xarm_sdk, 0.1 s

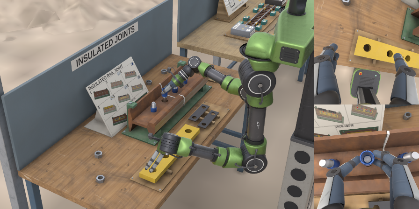R 719 -239 151, 65 -1 -76, -1 -100 1, 26, tips 0 -21 145, 12 22 147, -12 22 147. L 468 285 155, 50 -10 -86, 14 -97 20, 126, tips 0 75 145, 12 -74 147, -12 -74 147. Base. Camera -326 1613 1415, 43 -73 -54, -86 -51 0
right.set_servo_cartesian([719.1, -238.7, 151.2, 179.4, -40.3, 0.1])
right.set_gripper_position(174)
right.move_thumb(0.0, -20.9, 145.1)
right.move_index(11.5, 22.3, 146.7)
right.move_middle(-11.5, 21.7, 146.5)
left.set_servo_cartesian([468.3, 284.7, 155.1, 167.2, -27.8, 14.4])
left.set_gripper_position(850)
left.move_thumb(0.0, 75.2, 145.4)
left.move_index(11.5, -74.1, 146.5)
left.move_middle(-11.5, -74.1, 146.5)
base.move(0.0, 0.0, 0.0)

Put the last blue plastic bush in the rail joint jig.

right.set_servo_cartesian([719.2, -239.1, 124.5, 179.3, -40.3, 0.1])
right.set_gripper_position(77)
right.move_thumb(0.0, -12.5, 142.7)
right.move_index(11.5, 15.2, 145.1)
right.move_middle(-11.5, 15.1, 144.9)
left.set_servo_cartesian([468.3, 284.6, 155.0, 167.2, -27.8, 14.4])
base.move(0.1, -0.2, 0.0)
